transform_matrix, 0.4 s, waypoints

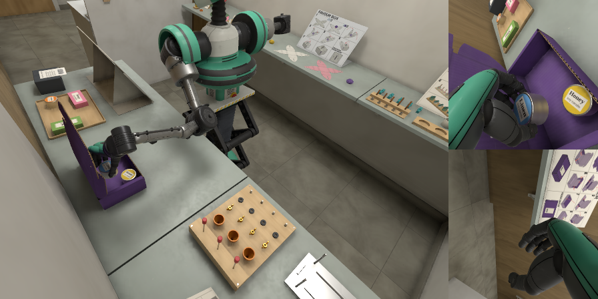R 436 -188 908, 80 12 -59, -25 95 -16, 44, tips 15 17 124, 21 76 125, 4 76 126, -13 77 121, -28 79 109. L -140 629 929, 1 34 -94, -100 2 0, 45, tips 14 -17 124, 22 -79 125, 3 -76 126, -13 -70 121, -27 -72 109. Base. Camera -715 704 1574, 45 -51 -73, -66 -74 11
right matrix: -0.543 -0.255 0.800 0.436 -0.276 0.954 0.116 -0.188 -0.793 -0.158 -0.588 0.908; gripper: 0.044; thumb: 0.015 0.017 0.124; index: 0.021 0.076 0.125; middle: 0.004 0.076 0.126; ring: -0.013 0.077 0.121; little: -0.028 0.079 0.109
left matrix: -0.016 -1.000 0.006 -0.140 -0.942 0.017 0.337 0.629 -0.337 0.000 -0.942 0.929; gripper: 0.045; thumb: 0.014 -0.017 0.124; index: 0.022 -0.079 0.125; middle: 0.003 -0.076 0.126; ring: -0.013 -0.070 0.121; little: -0.027 -0.072 0.109
base: 0.000 0.000 0.000

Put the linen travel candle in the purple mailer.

right matrix: -0.543 -0.254 0.800 0.437 -0.276 0.954 0.116 -0.189 -0.793 -0.158 -0.588 0.908; thumb: 0.015 0.016 0.124; index: 0.021 0.075 0.125; middle: 0.004 0.076 0.125; ring: -0.013 0.077 0.122
left matrix: -0.017 -1.000 -0.003 -0.143 -0.941 0.015 0.338 0.631 -0.338 0.008 -0.941 0.915; gripper: 0.031; thumb: 0.018 -0.054 0.113; index: 0.020 -0.056 0.120; middle: 0.004 -0.063 0.122
